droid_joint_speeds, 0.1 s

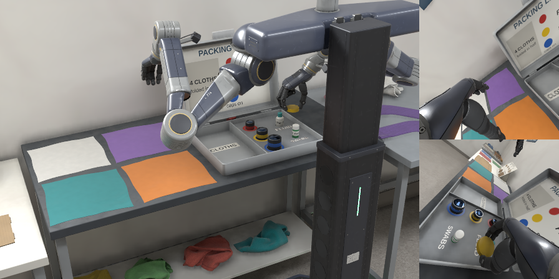R joints 70 57 -97 126 71 -68 -19, 323 -93 120, 0 2 -100, 31 95 2, 40, tips 15 19 124, 23 74 125, 6 74 125, -10 43 55, -22 42 51. L joints 103 71 -50 121 85 -97 9, 329 400 293, 0 0 -100, -100 0 0, 96, tips 15 12 123, 21 -106 124, 4 -106 125, -13 -107 122, -28 -104 102. Torso joints 634. Base. Camera -1224 949 924, 81 -37 -45, -43 -90 -3

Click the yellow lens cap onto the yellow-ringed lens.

[-0.69, -0.20, 0.03, 0.05, -0.65, -0.08, 0.80, 0.74, 0.000, 0.000, 0.000, 0.000, 0.000, 0.000, 0.000, 0.000, 0.000, 0.000, 0.000, 0.000, 0.000, 0.000, 0.000, 0.00, 0.00, 0.00, 0.00, 0.00, 0.00, 0.00, 0.00, 0.000, 0.000, 0.000, 0.000, 0.000, 0.000, 0.000, 0.000, 0.000, 0.000, 0.000, 0.000, 0.000, 0.000, 0.000, 0.000, 0.000, 0.000, 0.00]
